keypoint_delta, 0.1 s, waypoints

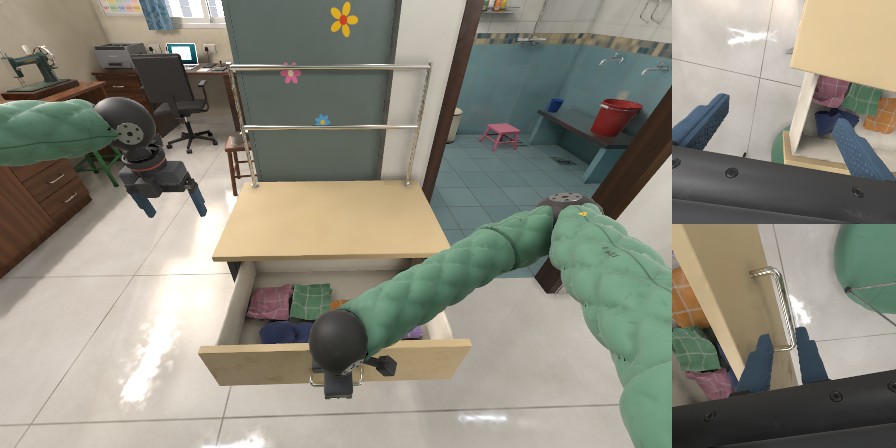R 4 595 239, 0 98 18, 3 18 -98, 25. L -365 375 502, 0 99 13, 100 -1 3, 108. Base. Head 0 39. Camera 1366, 0 64 77, 100 0 0

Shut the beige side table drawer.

R501509494499498508499501508 L500500500 B500500500
